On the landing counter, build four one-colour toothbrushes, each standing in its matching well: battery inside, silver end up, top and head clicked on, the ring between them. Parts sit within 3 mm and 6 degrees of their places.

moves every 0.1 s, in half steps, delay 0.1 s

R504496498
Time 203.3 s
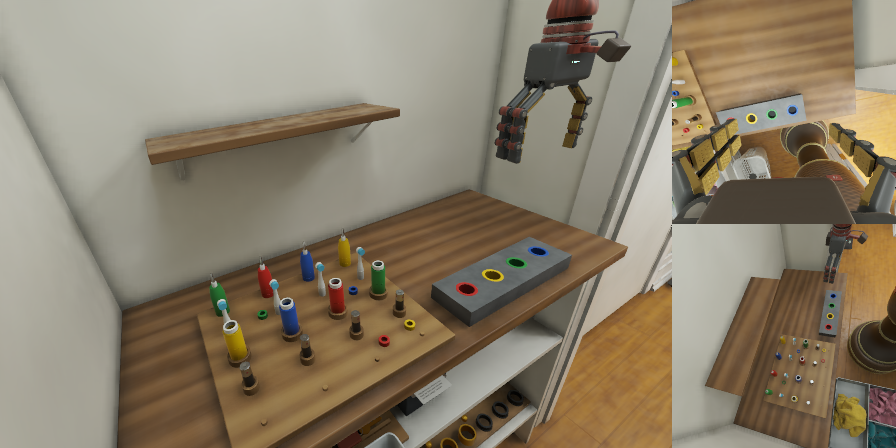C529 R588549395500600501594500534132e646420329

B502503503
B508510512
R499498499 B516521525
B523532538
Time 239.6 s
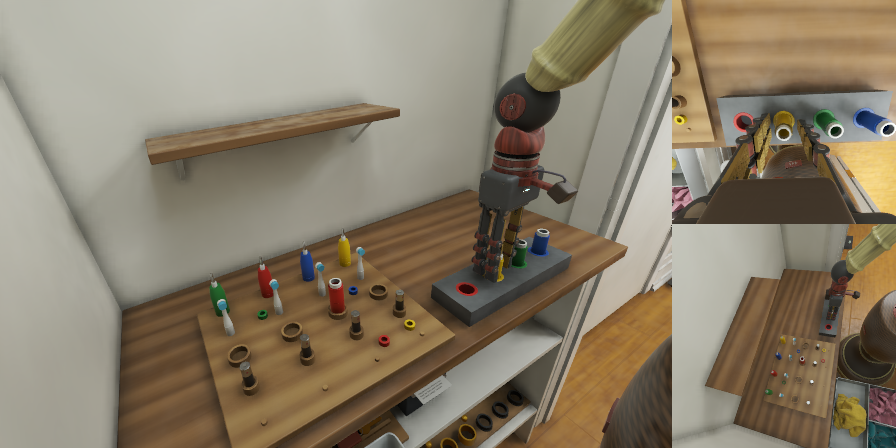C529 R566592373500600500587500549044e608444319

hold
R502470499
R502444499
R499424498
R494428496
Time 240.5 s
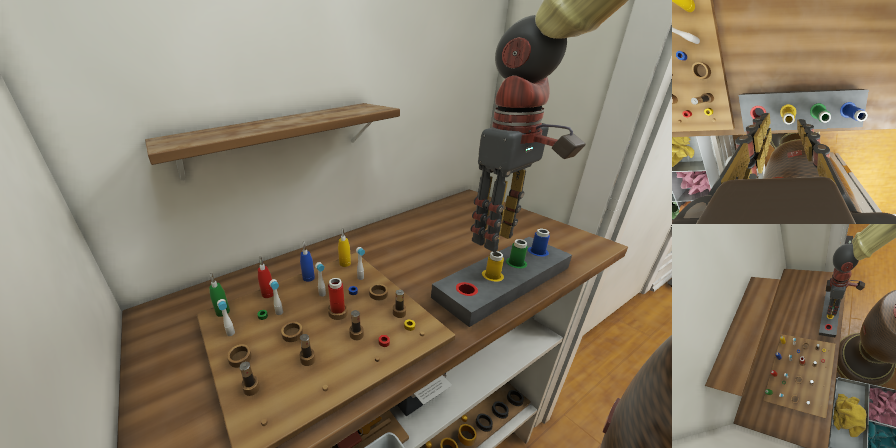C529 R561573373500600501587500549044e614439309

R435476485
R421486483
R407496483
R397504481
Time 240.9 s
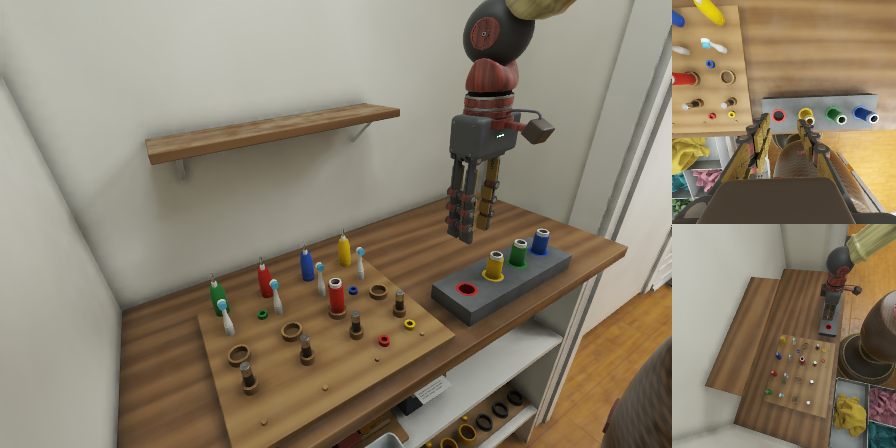C529 R546569370501600501587499549044e608440312

R393510481
R390512480499502503500
R390514480
R391514478
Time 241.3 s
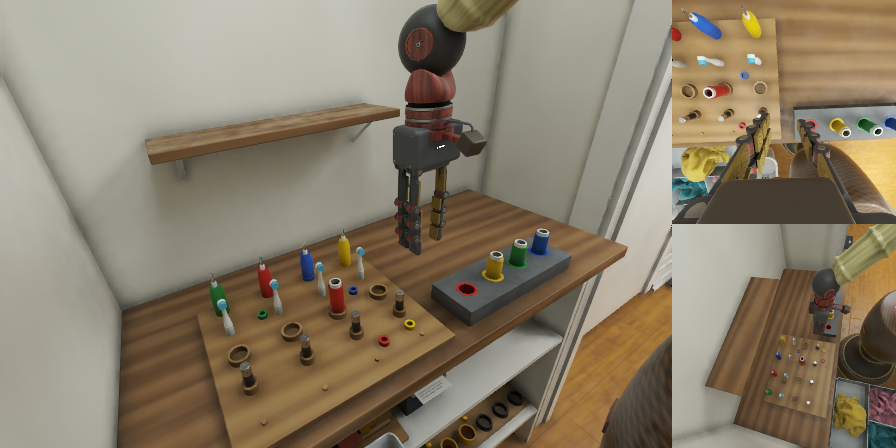C529 R521571365501600500587499549044e594444317

R392514479
R395512480
R404514482
R421516485
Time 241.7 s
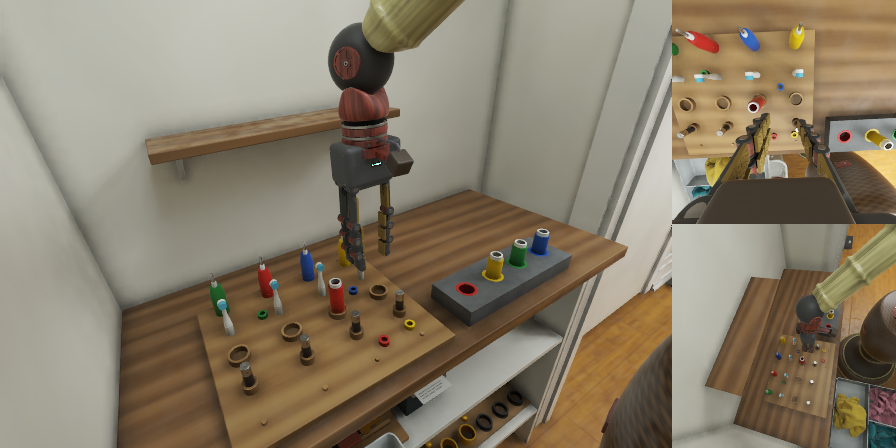C529 R502574362501600500587499549044e579451320

R451520491
R476520496
R496512500
hold
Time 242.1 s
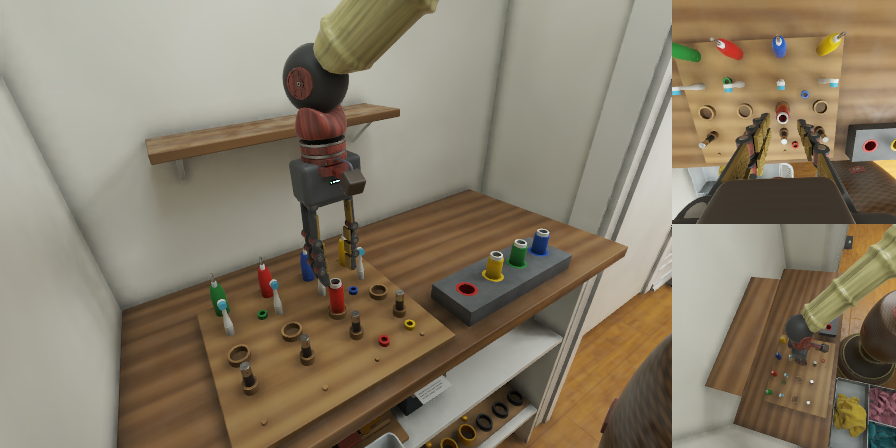C529 R492579360501600500587500549044e573454321

hold
hold
R502498499
R503508501
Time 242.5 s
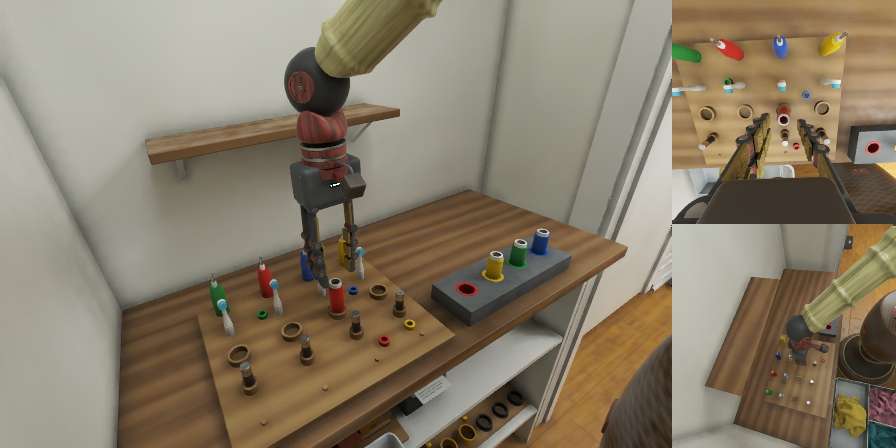C529 R492579360500600500587500549044e573454321

R503524501
R505538502
R503546501
R503542501
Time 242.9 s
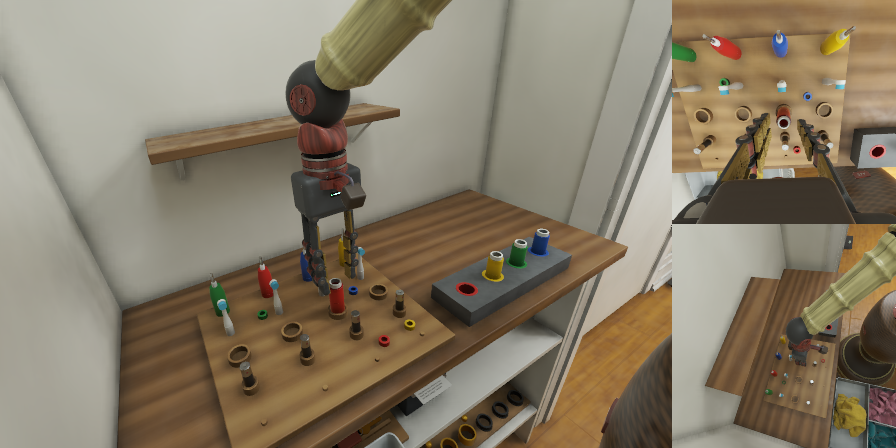C529 R492585360500600500587500549044e570457322

R502532499
R504518500
hold
hold
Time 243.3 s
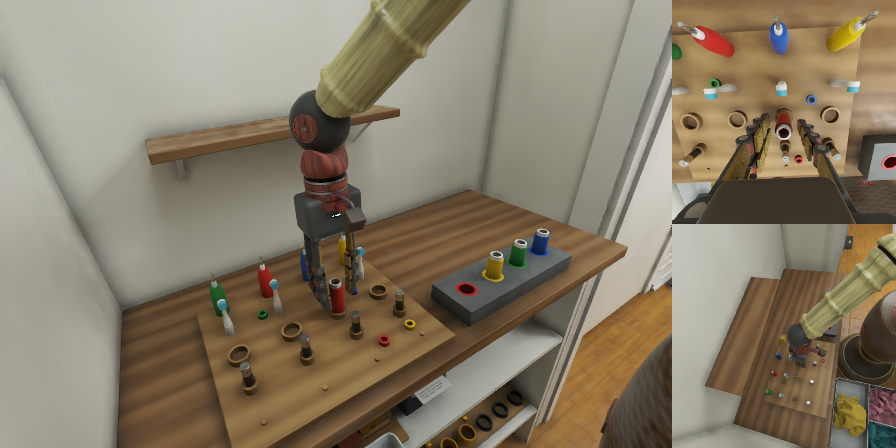C529 R492591360500600500587500549044e568459323

R502496499
R502498499500500500460
R502498499500500500460
R502496499500500500460
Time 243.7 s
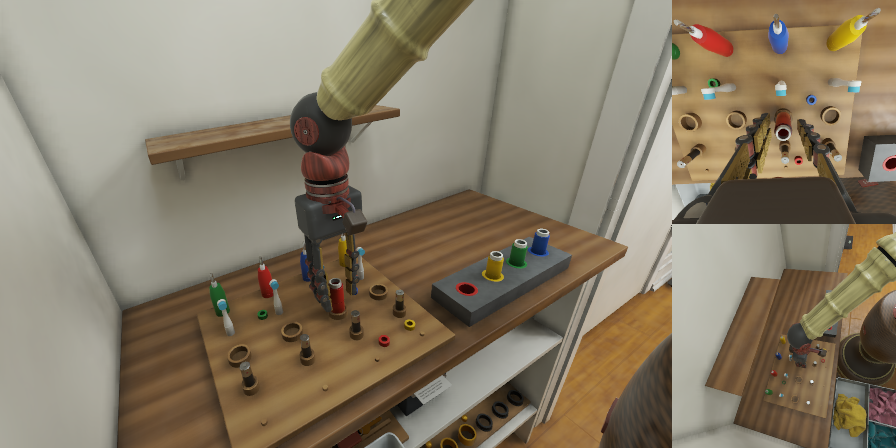C529 R492592360500600500587500549043e568459323

hold
R504496500500500500462
hold
hold
